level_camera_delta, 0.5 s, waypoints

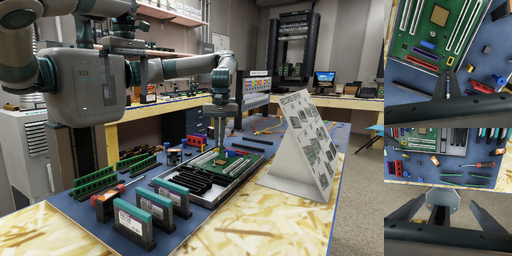R -209 70 745, 0 100 0, -63 0 -78, 128. L 107 285 852, 0 100 0, -100 0 7, 7. Camera 325, 0 24 97, 100 0 0

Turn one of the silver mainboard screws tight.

R500500500 L501498500500383500515
